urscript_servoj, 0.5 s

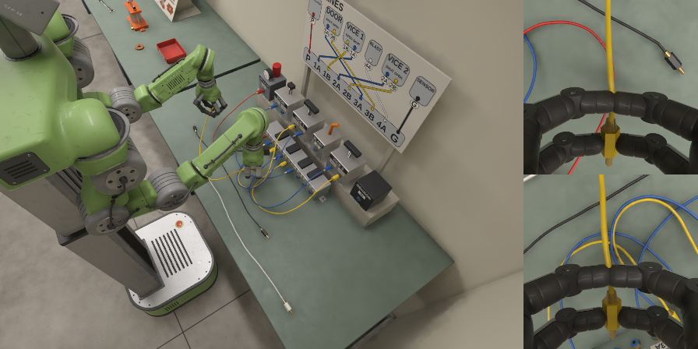R joints -3 -30 89 57 113 155 58, 450 -178 134, 0 -1 -100, 53 85 -1, 0, tips 19 -5 129, 18 4 129, -18 12 130, -18 -12 129. L joints -8 -29 89 56 114 156 63, 451 150 135, 0 -1 -100, -53 85 -1, 0, tips 18 6 129, 18 -3 129, -18 -12 129, -18 12 129. Torso joints 720. Base. Camera 144 -692 1049, 30 45 -84, 85 -53 2
servoj([-0.0453, -0.5284, 1.5583, 0.9891, 1.9798, 2.7097, 1.0178]) # right
rq_move(255) # right
set_thumb([0.019, -0.005, 0.129]) # right
set_index([0.018, 0.004, 0.129]) # right
set_middle([-0.018, 0.012, 0.130]) # right
set_ring([-0.018, -0.012, 0.129]) # right
servoj([-0.1385, -0.5049, 1.5556, 0.9694, 1.9813, 2.7143, 1.1079]) # left
rq_move(255) # left
set_thumb([0.018, 0.006, 0.129]) # left
set_index([0.018, -0.003, 0.129]) # left
set_middle([-0.018, -0.012, 0.129]) # left
set_ring([-0.018, 0.012, 0.129]) # left
set_torso([0.720])
set_base([0.000, 0.000, 0.0000])

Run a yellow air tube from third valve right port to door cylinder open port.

servoj([-0.0646, -0.5327, 1.5655, 0.9894, 1.9683, 2.7165, 1.0284]) # right
rq_move(254) # right
set_thumb([0.019, 0.012, 0.116]) # right
set_index([0.018, -0.022, 0.107]) # right
set_middle([-0.018, -0.015, 0.110]) # right
set_ring([-0.018, 0.015, 0.110]) # right
servoj([-0.1195, -0.5163, 1.5568, 0.9786, 1.9908, 2.7097, 1.0955]) # left
set_thumb([0.018, -0.010, 0.116]) # left
set_index([0.018, 0.021, 0.108]) # left
set_middle([-0.018, 0.014, 0.109]) # left
set_ring([-0.018, -0.014, 0.109]) # left
set_base([0.009, -0.093, 0.0001])
